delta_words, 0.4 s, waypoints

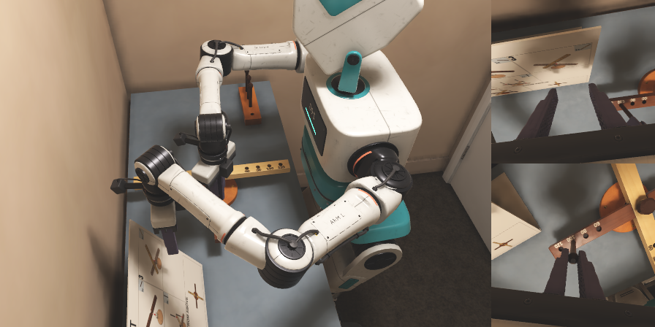R -78 947 716, 0 100 0, 48 0 88, 17. L -175 903 568, 0 100 0, -14 0 99, 56. Base. Camera 1143, 0 75 66, 100 0 0

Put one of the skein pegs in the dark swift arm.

R down 2 open 17 L right 0 B500500500
